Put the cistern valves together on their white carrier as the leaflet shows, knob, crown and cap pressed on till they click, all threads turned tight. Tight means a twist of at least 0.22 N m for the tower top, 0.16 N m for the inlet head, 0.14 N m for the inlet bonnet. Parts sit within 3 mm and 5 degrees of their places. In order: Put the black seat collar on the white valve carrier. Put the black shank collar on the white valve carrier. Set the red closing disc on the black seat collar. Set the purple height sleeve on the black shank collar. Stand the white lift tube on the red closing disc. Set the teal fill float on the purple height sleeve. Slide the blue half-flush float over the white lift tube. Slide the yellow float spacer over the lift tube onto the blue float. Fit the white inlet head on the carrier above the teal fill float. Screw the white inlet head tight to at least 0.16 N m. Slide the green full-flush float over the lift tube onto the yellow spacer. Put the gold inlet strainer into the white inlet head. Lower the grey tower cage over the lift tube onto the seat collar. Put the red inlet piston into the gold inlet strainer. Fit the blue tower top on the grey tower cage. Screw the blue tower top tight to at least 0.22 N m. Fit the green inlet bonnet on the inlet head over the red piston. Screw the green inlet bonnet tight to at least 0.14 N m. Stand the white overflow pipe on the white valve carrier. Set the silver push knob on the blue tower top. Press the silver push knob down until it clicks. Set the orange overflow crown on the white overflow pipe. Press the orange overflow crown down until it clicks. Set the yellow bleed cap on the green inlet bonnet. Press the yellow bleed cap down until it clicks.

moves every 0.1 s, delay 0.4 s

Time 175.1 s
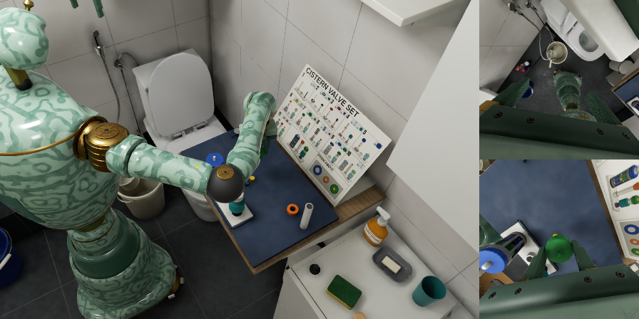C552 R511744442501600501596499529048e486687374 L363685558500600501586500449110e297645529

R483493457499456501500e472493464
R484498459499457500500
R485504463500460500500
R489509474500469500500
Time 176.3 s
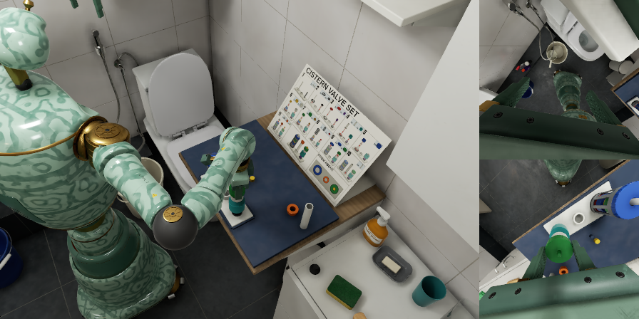C552 R495741405500600500483500599048e463677342 L363685558500600501586500449110e297645529

R501504501496500505500
R499503500
R499502499
R498501498
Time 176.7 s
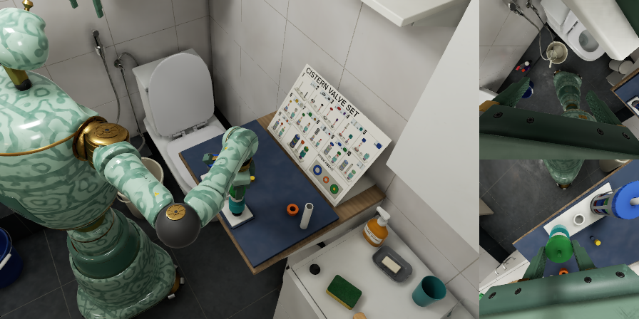C552 R495742406495600498483501599048e465677344 L363685558500600501586500449110e297645529

R497500498
R498501499502500498500
R499501499503500495500
R499501499504500494500
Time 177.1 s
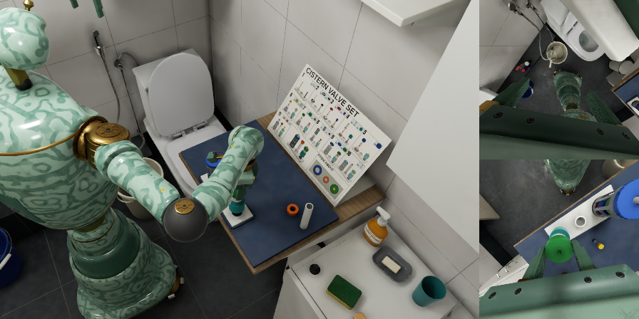C552 R495744406491599494483504598048e468678347 L363685558500600501586500449110e297645529

R500501500504500494500e490504490
hold
R500500500501504499500
R500501501500522500500
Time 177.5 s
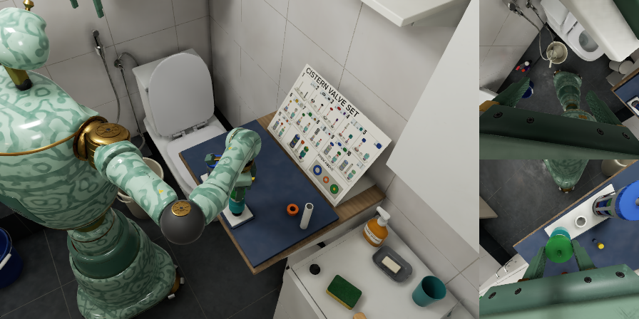C552 R495744406493600496483503599048e466677345 L363685558500600501586500449110e297645529

R500501501500542499500e500506499
R500501501501552499500
R500501500500554500500e499510498
R500501500500554500500
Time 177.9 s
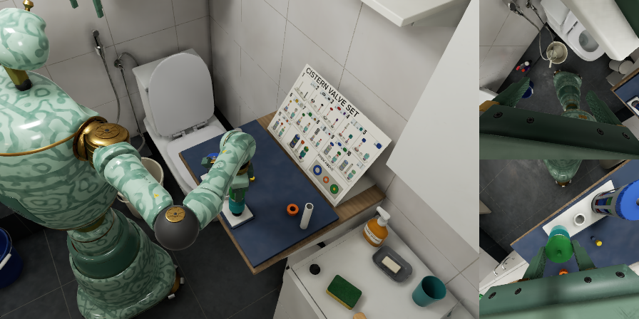C552 R495745405499600500485500599049e463678343 L363685558500600501586500449110e297645529

R500501500500554500500
R500501500500554500500e500510500
R500501500500554500500
R500501500500553500500
